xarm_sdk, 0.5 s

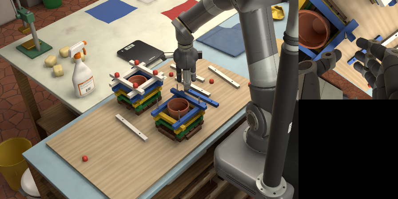R 509 -111 180, 4 -4 -100, 69 -73 5, 28, tips 0 -27 176, 30 25 178, 0 25 178, -30 24 178. Base. Camera -416 905 1244, 58 -50 -64, -70 -71 -9
arm.set_servo_cartesian([508.8, -110.7, 179.5, 177.1, -0.1, 43.4])
arm.set_gripper_position(156)
arm.move_thumb(0.0, -26.6, 175.9)
arm.move_index(30.3, 24.6, 177.9)
arm.move_middle(0.0, 24.6, 178.2)
arm.move_ring(-30.3, 24.4, 178.4)
base.move(0.0, 0.0, 0.0)

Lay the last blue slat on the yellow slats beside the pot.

arm.set_servo_cartesian([497.4, -142.2, 161.3, 177.8, -0.3, 77.4])
arm.move_thumb(0.0, -25.9, 175.8)
arm.move_index(30.3, 24.7, 177.9)
arm.move_middle(0.0, 24.7, 178.1)
arm.move_ring(-30.3, 24.6, 178.3)
